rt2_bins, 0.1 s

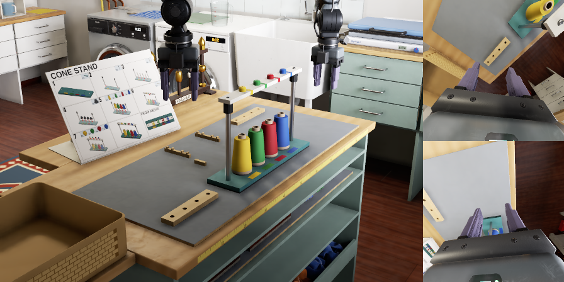R 182 -338 187, 0 0 -100, -100 0 0, 51. L 262 321 306, 0 -1 -100, -87 -50 0, 60. Base. Camera -615 1397 742, 55 -75 -37, -81 -59 -1

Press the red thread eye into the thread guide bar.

0 128 128 128 128 128 128 118 128 128 128 128 128 128 92 128 128 128
